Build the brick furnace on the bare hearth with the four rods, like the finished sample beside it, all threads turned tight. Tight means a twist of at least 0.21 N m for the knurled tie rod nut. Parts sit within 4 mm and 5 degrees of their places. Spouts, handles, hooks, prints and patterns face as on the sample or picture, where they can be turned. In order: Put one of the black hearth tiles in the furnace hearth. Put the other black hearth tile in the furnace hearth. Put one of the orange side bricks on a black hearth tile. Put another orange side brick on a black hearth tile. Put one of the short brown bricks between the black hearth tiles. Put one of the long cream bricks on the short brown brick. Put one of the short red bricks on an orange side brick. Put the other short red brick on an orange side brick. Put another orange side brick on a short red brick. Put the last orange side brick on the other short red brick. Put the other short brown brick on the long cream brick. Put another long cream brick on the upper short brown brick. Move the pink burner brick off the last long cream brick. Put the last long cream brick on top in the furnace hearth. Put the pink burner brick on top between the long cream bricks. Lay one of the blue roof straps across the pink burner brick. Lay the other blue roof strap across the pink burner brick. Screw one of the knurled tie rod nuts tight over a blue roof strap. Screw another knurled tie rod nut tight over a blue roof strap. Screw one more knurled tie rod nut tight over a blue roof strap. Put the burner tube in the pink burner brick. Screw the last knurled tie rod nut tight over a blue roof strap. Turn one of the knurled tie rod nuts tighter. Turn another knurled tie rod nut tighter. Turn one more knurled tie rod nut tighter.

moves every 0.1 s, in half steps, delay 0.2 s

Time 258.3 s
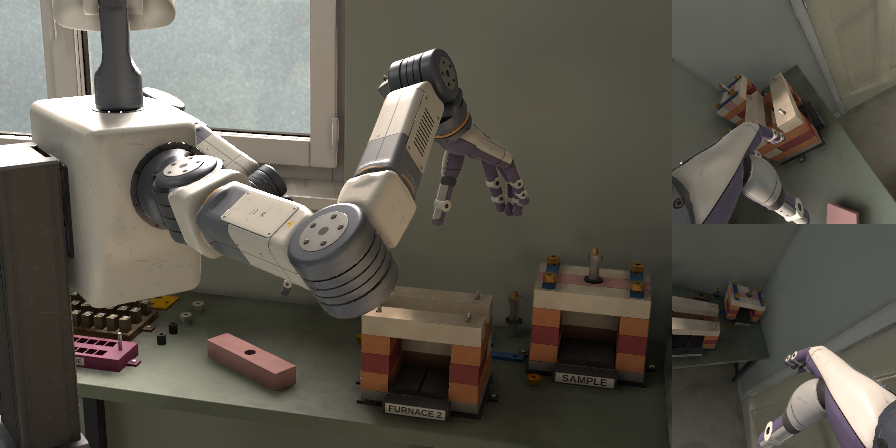C517 R550601589500600500585500552096t515488623i521606624m504606625r487607622l472604602e504591506 L492675697500600500401500517096t515512623i523398626m506393625r490460566l479461560e411601755

L452550519500540500500
L453558517500540500500
L452570519500542500500
L452576519500542500500e496508499
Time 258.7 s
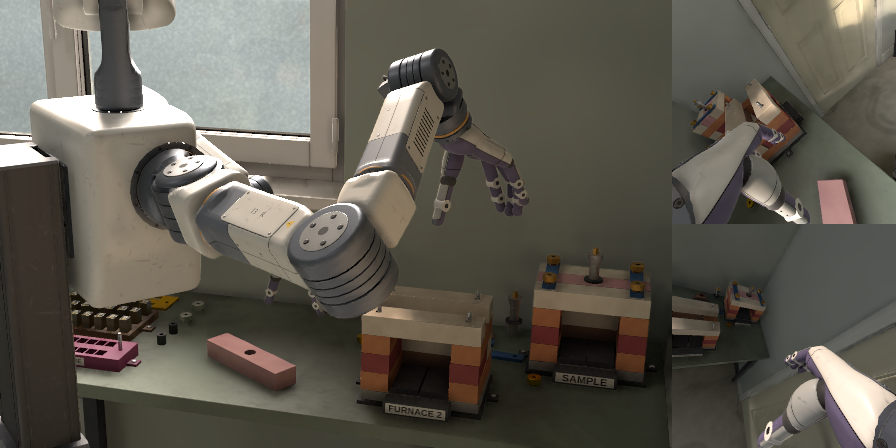C517 R550601589500600500585500552096t515488623i521606624m504606625r487607622l472604602e504591506 L482683701500600500410500543096t515512623i523398626m506393625r490460566l479461560e402599757

L455578518500540500500e494526498
L456576516500536500500e488540497
L469562511500526500500e495534497
L482546505500514500500e499526497
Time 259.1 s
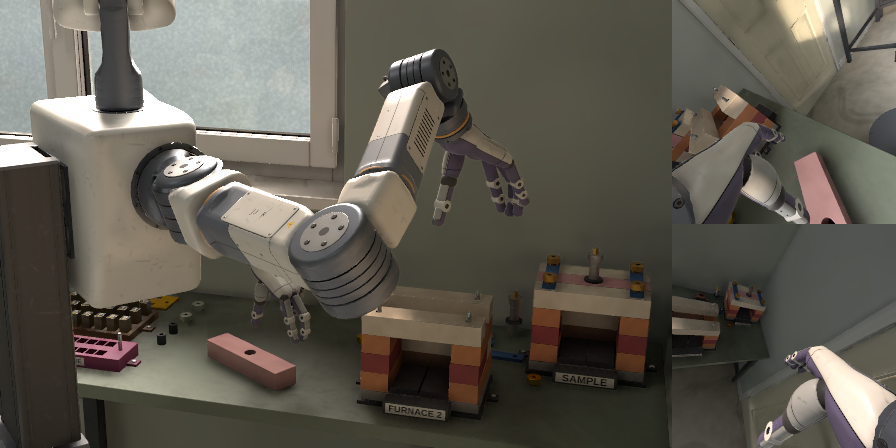C517 R550601589500600500585500552096t515488623i521606624m504606625r487607622l472604602e504591506 L473698704500600500425500566096t515512623i523398626m506393625r490460566l479461560e400601757

L494526501
hold
hold
hold
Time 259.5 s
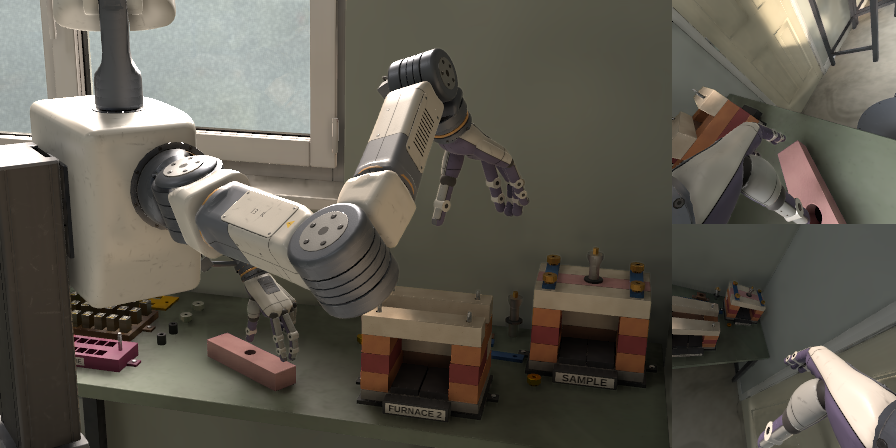C517 R550601589500600500585500552096t515488623i521606624m504606625r487607622l472604602e504591506 L469706706500600500431500573096t515512623i523398626m506393625r490460566l479461560e399606756

hold
L501512498500502500500
L501526498
L499534497
L500534500
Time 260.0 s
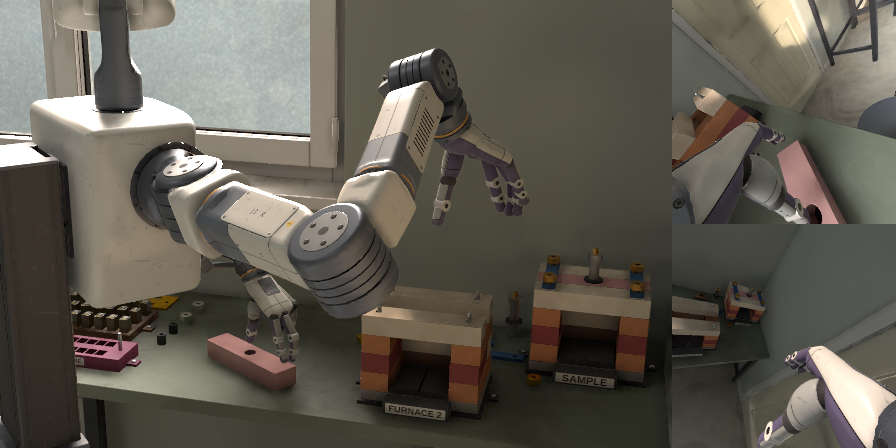C517 R550601589500600500585500552096t515488623i521606624m504606625r487607622l472604602e504591506 L470707705500600500432500573096t515512623i523398626m506393625r490460566l479461560e400607756

L500530500
L500526500
L497516501i500496499
hold
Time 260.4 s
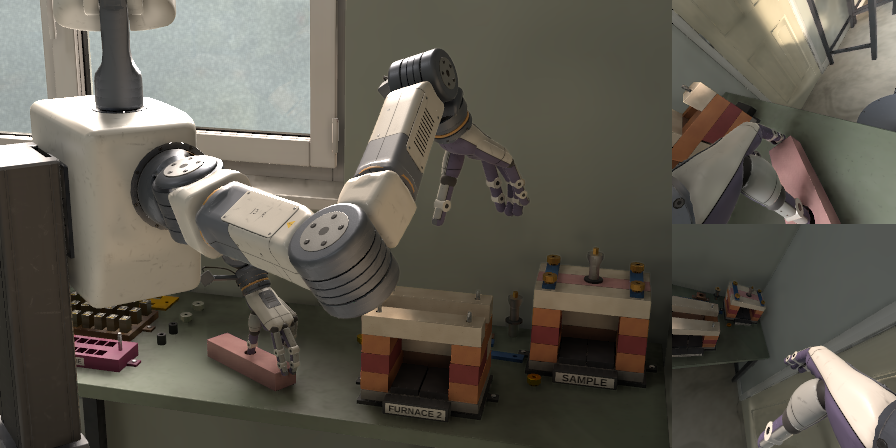C517 R550601589500600500585500552096t515488623i521606624m504606625r487607622l472604602e504591506 L470714705500600500432500573096t515512623i523397625m506393625r490460566l479461560e402611755

Lt501499500i500497499
L499502502
hold
hold
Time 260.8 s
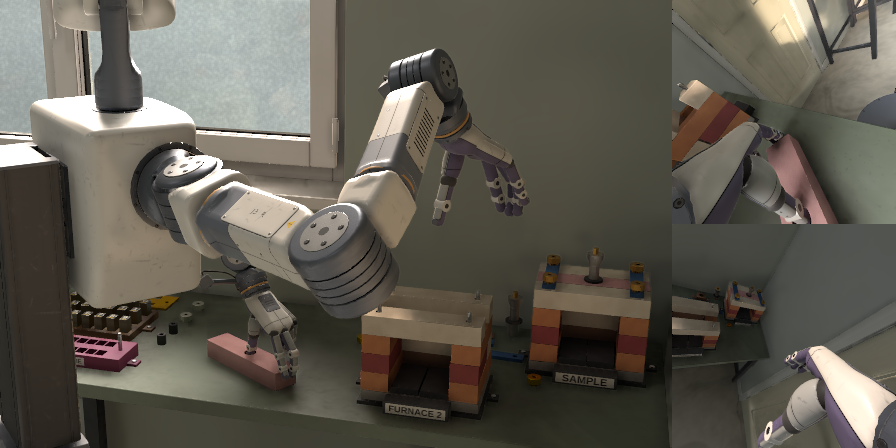C517 R550601589500600500585500552096t515488623i521606624m504606625r487607622l472604602e504591506 L470715705500600500432500573096t515512623i523393624m506393625r490460566l479461560e402612755

Li500501500
hold
Li500501500
hold
hold
